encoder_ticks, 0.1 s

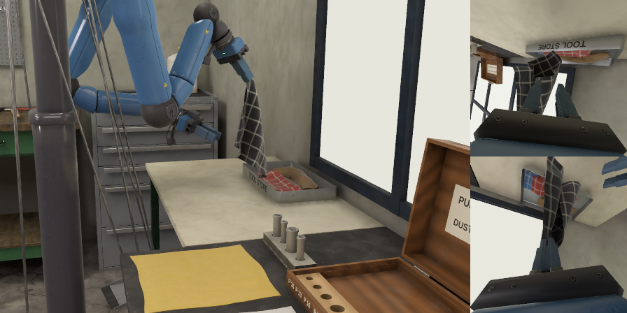R joints -37 9 139 -17 -112 -6, 449 -9 1174, 61 12 -79, -45 86 -22, 2. L joints 8 -35 117 66 -45 -78, 376 112 967, 74 -55 -38, 59 80 0, 30. Torso joints 786. Base. Camera -31 -1522 1289, 27 93 -23, 96 -28 1
1621,2156,3628,1853,772,1978,2,2141,1649,3383,2798,1533,1158,30,786,0,0,2048

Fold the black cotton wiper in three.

1607,2162,3621,1842,770,2049,0,2149,1641,3383,2804,1538,1151,30,786,0,0,2048
